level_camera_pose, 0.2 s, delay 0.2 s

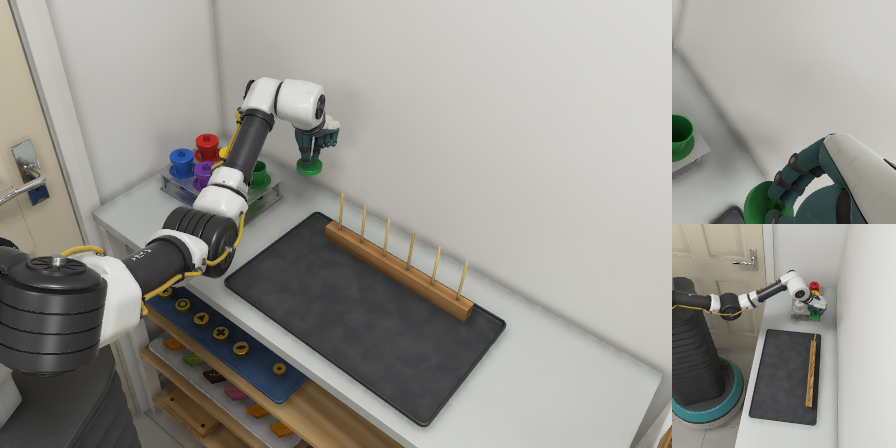R -16 771 1042, 0 100 0, 27 0 96, 7, tips 16 37 124, 24 59 125, 7 59 125, -10 42 56, -22 42 51. Base. Camera 1815, 3 67 74, 100 -5 0
R496693511500600500527500596007t500500500i500500500m500500500r500500500l500500500 B500500500

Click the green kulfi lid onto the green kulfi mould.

R496692510500600500527500596000t499509497i499495499m500496498 B529554578
